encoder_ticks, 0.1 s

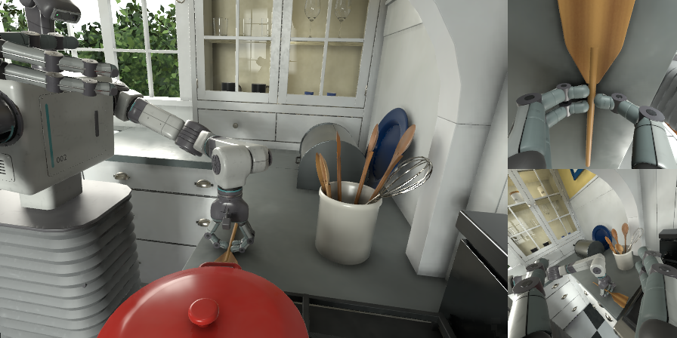R joints 26 47 37 113 -68 82 -99, 430 -359 446, 59 80 -7, 75 -58 -30, 126, tips 0 -75 146, 12 74 147, -12 74 147. L joints 73 -3 -64 56 -124 98 -124, 567 -107 -2, 0 0 -100, -100 -8 0, 5, tips 0 11 126, 12 -12 127, -12 -12 127. Torso joints 264. Camera 720 -734 447, -14 93 -34, 99 16 3
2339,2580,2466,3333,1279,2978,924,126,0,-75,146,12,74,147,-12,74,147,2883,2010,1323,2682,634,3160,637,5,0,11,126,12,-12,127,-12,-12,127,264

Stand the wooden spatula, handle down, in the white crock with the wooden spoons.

2339,2580,2466,3333,1279,2978,924,126,0,-75,146,12,74,147,-12,74,147,2883,2010,1323,2682,634,3160,637,0,0,4,123,12,-6,125,-12,-6,125,264
